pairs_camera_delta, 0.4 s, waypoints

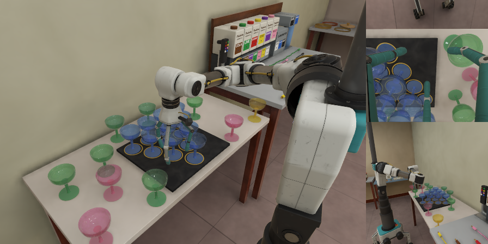R -40 112 938, 0 84 55, -95 16 -25, 99, tips 0 -56 199, 49 28 200, -48 28 200. Base. Camera 771, 0 -84 -55

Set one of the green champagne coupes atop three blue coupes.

position x=-60 y=+57 z=-65 rotation rx=-0.2 ry=-0.1 rz=+0.2 grip=+1 thumb thumb_x=+0 thumb_y=+0 thumb_z=+0 index index_x=+1 index_y=+1 index_z=+0 middle middle_x=+0 middle_y=+0 middle_z=+0 | base forward=+0 left=+0 turn_left=+0.0
